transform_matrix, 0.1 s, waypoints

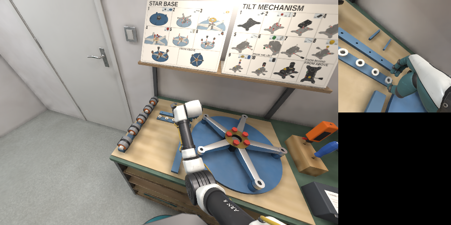R 622 -274 64, 2 -1 -100, 86 -50 3, 27, tips 15 26 124, 24 68 125, 6 68 126, -10 40 66, -22 39 59. Base. Head -13 35. Camera 139 -22 608, 72 -18 -67, -22 -98 3
matrix: 0.502 0.865 0.024 0.622 0.865 -0.502 -0.010 -0.274 0.003 0.026 -1.000 0.064; gripper: 0.027; thumb: 0.015 0.026 0.124; index: 0.024 0.068 0.125; middle: 0.006 0.068 0.126; ring: -0.010 0.040 0.066; little: -0.022 0.039 0.059
base: 0.000 0.000 0.000
head: -0.222 0.614

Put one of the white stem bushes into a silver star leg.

matrix: 0.504 0.863 0.027 0.623 0.864 -0.504 -0.010 -0.274 0.005 0.029 -1.000 0.045; gripper: 0.026; little: -0.021 0.039 0.059
